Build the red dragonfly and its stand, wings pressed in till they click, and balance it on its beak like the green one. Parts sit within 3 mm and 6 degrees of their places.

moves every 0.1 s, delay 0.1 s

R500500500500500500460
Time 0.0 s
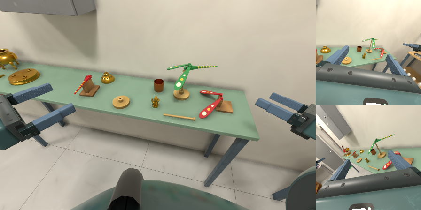C545 R577567325442507581579530554110e594603219 L442554313563506578578500437110e407608221 E490544

R498502502499499498460
R494506505499496496460
R490510509498493493460
R487513512497491490460
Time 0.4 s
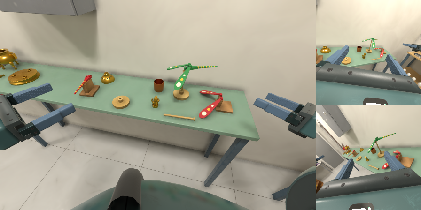C545 R575569327438511578577526558080e597602222 L442554313563506578578500437110e407608221 E490544

R484516514496489488460
R483517514496488487466
R483518515496488487500
R483518515496488487500
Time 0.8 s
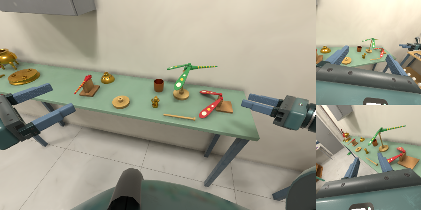C545 R568576333429527565570517569044e607597232 L442554313563506578578500437110e407608221 E490544

R483518515496488487500
R484518515497488486500
R484519515497488486500
R484520515496488487500
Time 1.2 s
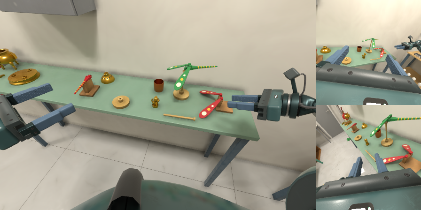C545 R560584339426544550559507580037e616589245 L442554313563506578578500437110e407608221 E490544

R485519515496488487500
R485519515496488487500
R485520515496489487500e505482538
R486521514496489487500e498488539
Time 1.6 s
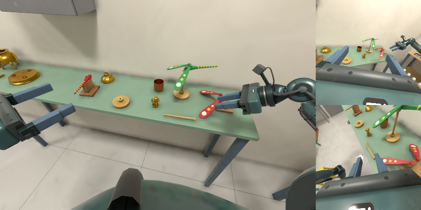C545 R553592346428561534545502589037e621581261 L442554313563506578578500437110e407608221 E490544

R486521514496488486500e492494539
R486522515497488487500
R485521514497490488500
R486520512497491490500
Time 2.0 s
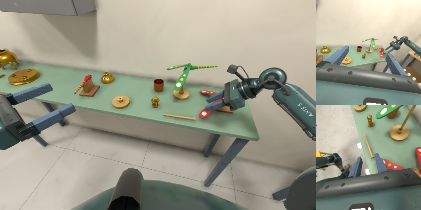C545 R547601351437575520529500596037e616580276 L442554313563506578578500437110e408608221 E490544

R489518509498493492500
R492516507499495495500
R495511504499498497500
R498505502
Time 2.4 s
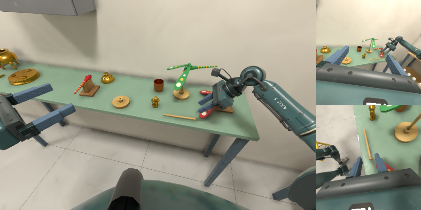C545 R543607354442580513522500598037e610582283 L442554313563506578578500437110e408608221 E490544

hold
R500500500
hold
R495504501
R489511502500499500500
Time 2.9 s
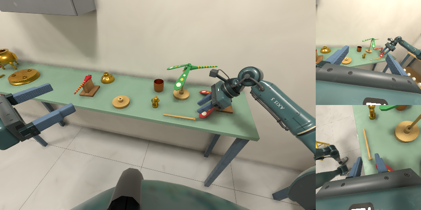C545 R543608355442581513522500598037e610582283 L442554313563506578578500437110e408608221 E490544

R482519504
R478524505500499500500
R477524505500499500500
R480521504
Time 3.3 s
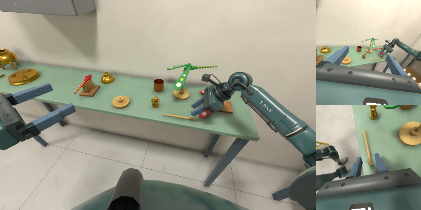C545 R536615356442581512521500598037e605585285 L442554313563506578578500437110e408608221 E490544

R486518503500499500500
R492515502
R495512501
R498511501
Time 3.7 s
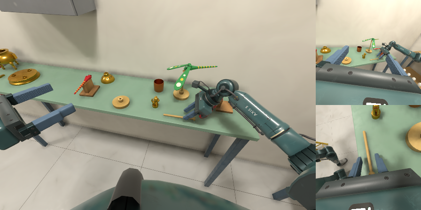C545 R530623357442581511519500598037e600589287 L442554313563506578578500437110e408608221 E490544

R500507500
R500503500
hold
R500500500501500500462
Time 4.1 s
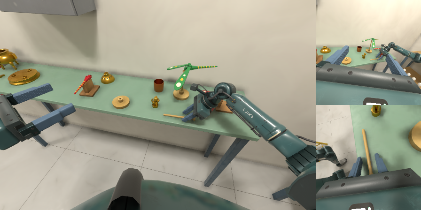C545 R529626357442581511519500598037e600590286 L442554313563506578578500437110e407608221 E490544

hold
R500500500500500500500
hold
hold
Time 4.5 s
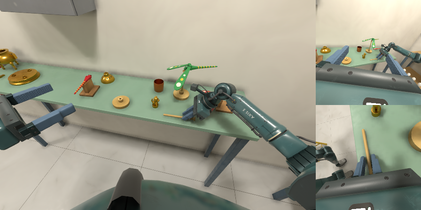C545 R529626357442581512519499598014e600590286 L442554313563506578578500437110e407608221 E490544

hold
hold
hold
R500489500
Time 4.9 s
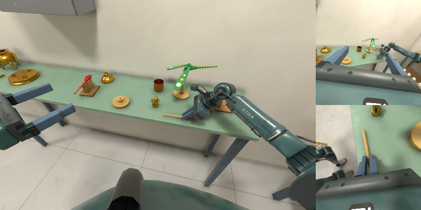C545 R529626357442581512519500598008e600590286 L442554313563506578578500437110e408608221 E490544

R500477500
R499464500499501500500
R497457500497503501500e500491511
R493450502494506502500e495489516
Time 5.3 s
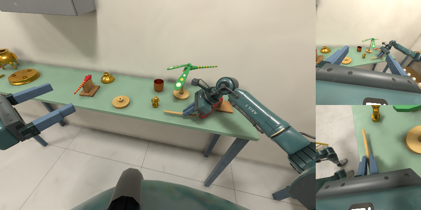C545 R529615357442581511520501598008e601586290 L442554313563506578578500437110e407608221 E490544

R489447503491510503500e490487521
R483446505486515504500
R477449506481520506500
R471454508476525507500
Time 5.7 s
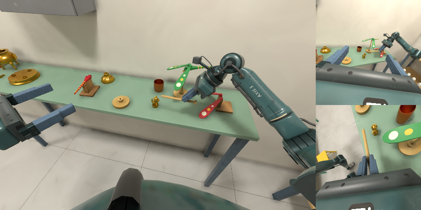C545 R525596359440580509533514593008e597582297 L442554313563506578578500437110e408608221 E490544

R467459509473529508500
R465466510472530509500
R465473511473530509500
R465478511472530509500
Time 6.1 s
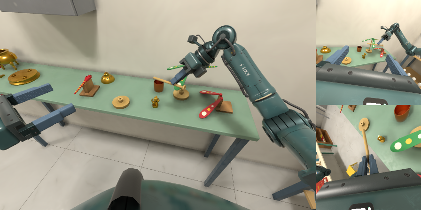C545 R510577362434575504563553557008e582576309 L442554313563506578578500437110e408608221 E490544

R465483511472530508500e469497512
R465486512472531508500e469499510
R466489512472531508500
R466491512472531509500
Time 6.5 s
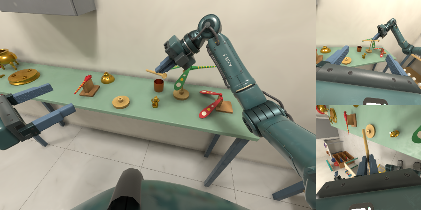C545 R495570367428569505569572502008e569574314 L442554313563506578578500437110e407608221 E490544

R465494512472530509500
R466497512472530509500
R465500513471531509500
R466503513472530508500
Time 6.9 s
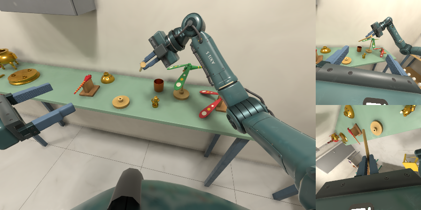C545 R480567372423563510549568445008e558574315 L442554313563506578578500437110e407608221 E490544

R466506513472530508500e470503498
R466510513472531508500
R466515513472531509500
R467521513472530509500
